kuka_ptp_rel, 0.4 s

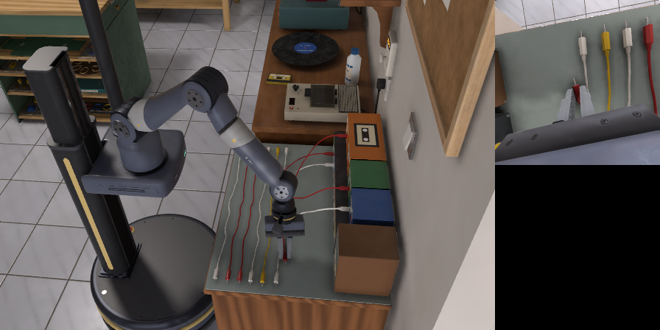R joints 24 61 71 -24 41 75, 560 -283 17, 4 -31 -95, -99 -16 1, 12. Torso joints 476. Base. Camera 614 -1123 1154, -13 72 -68, 99 13 -5

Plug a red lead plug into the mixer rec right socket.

PTP_REL {A1 -0.94, A2 -7.98, A3 4.96, A4 2.64, A5 0.60, A6 -9.54}
GRIP(0.0)
